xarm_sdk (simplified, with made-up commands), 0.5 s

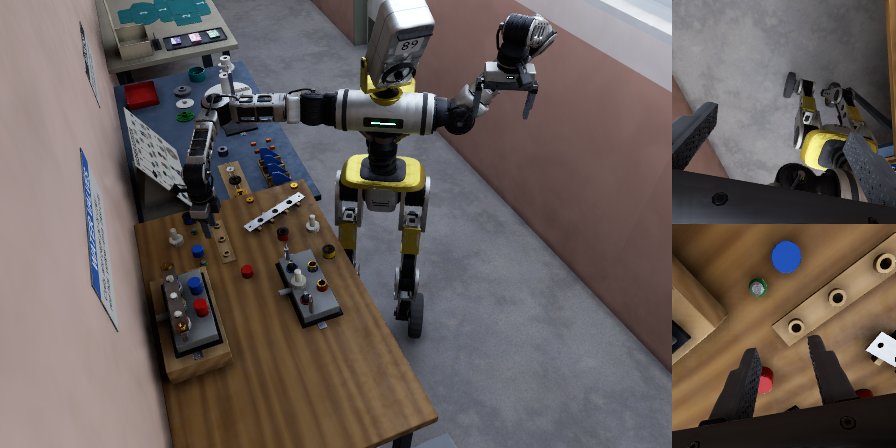R 386 -491 998, 0 0 -100, -100 -8 0, 42. L 274 296 1380, 0 0 -100, 0 -100 0, 110. Base. Camera 1439 64 2097, -71 -12 -70, -14 99 -3
right.set_servo_cartesian([386.2, -491.4, 997.6, 179.9, 0.3, -85.3])
right.set_gripper_position(321)
left.set_servo_cartesian([273.8, 296.5, 1380.3, 179.9, 0.0, 0.0])
left.set_gripper_position(850)
base.move(0.0, 0.0, 0.0)

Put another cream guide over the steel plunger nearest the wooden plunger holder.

right.set_servo_cartesian([348.0, -601.0, 974.0, 179.9, 0.1, -85.4])
